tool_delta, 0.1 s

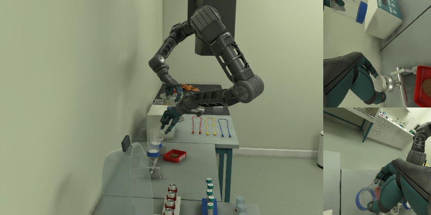R 64 449 2011, 1 100 1, 73 0 -69, 47, tips 16 14 124, 23 76 125, 6 76 125, -10 43 55. L 17 572 1816, -51 83 -23, 42 0 -91, 25, tips 15 -19 124, 16 -73 125, 6 -45 63, -10 -43 56. Base. Camera 718, 0 24 97, 100 -1 0

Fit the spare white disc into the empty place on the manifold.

R500500500500500500485t501526495i499488498m500488497r500500500 L490485515501500502485t501484497i501516497m500501501r500500500
